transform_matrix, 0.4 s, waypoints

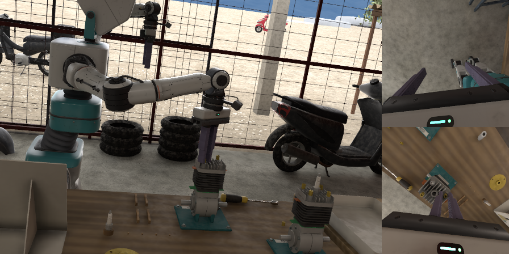R 476 -483 225, 0 0 -100, -82 -57 0, 17. L 324 299 416, 0 0 -100, 0 -100 0, 128. Base. Camera 152 -1718 638, 20 95 -24, 98 -17 14
right matrix: 0.570 -0.822 -0.004 0.476 -0.822 -0.570 0.001 -0.483 -0.004 0.003 -1.000 0.225; gripper: 0.017
left matrix: 1.000 0.001 0.000 0.324 0.001 -1.000 0.000 0.299 0.000 0.000 -1.000 0.416; gripper: 0.128
base: 0.000 0.000 0.000

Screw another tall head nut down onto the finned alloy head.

right matrix: 0.837 -0.547 -0.006 0.476 -0.547 -0.837 0.002 -0.483 -0.006 0.002 -1.000 0.226; gripper: 0.000
